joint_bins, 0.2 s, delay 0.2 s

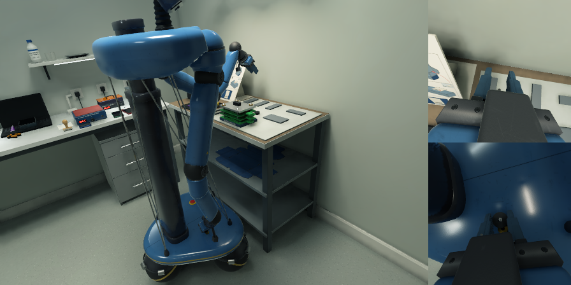R joints -20 -31 50 84 -32 -145, 12 -116 297, 4 57 -82, 100 -7 0, 30. L joints -1 48 101 -1 -106 0, 722 210 994, 68 0 -73, 0 -100 0, 33. Torso joints 459. Base. Camera -429 -992 1296, 49 76 -44, 81 -58 -10

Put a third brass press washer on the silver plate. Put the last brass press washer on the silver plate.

103 125 131 142 139 137 54 128 128 128 128 128 128 90 128 128 128 128
